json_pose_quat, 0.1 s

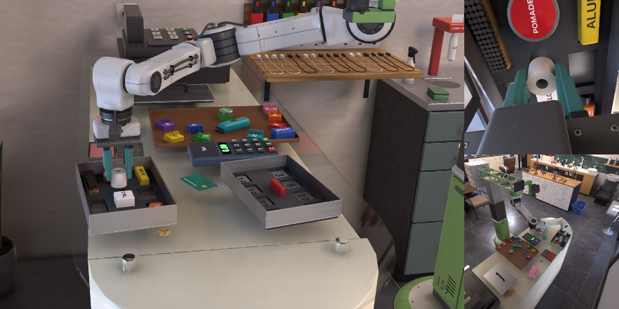R 942 131 1064, 0 0 -100, -99 -14 0, 33. Base. Camera 951 1457 1660, -18 -90 -38, -98 19 3
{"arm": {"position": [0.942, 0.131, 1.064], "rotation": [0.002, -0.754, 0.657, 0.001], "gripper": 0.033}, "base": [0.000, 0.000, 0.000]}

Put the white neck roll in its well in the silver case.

{"arm": {"position": [0.941, 0.130, 1.050], "gripper": 0.028}}
